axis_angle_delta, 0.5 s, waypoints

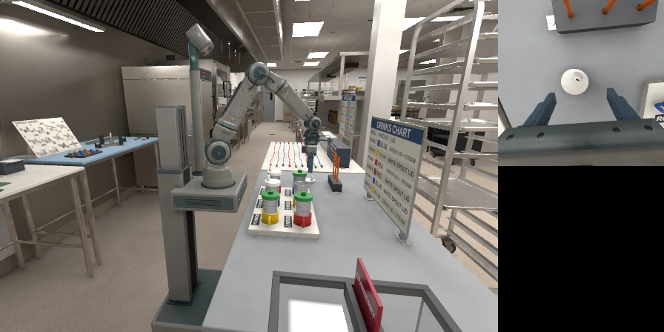R 498 144 80, -1 0 -100, -3 -100 0, 82. Base. Camera 340 -1120 422, -11 96 -26, 99 12 0

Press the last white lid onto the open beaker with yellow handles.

position: 0.2 1.4 -1.6; rotation: 0.55 -0.68 0.48 0.5
base: 0.0 0.0 0.0
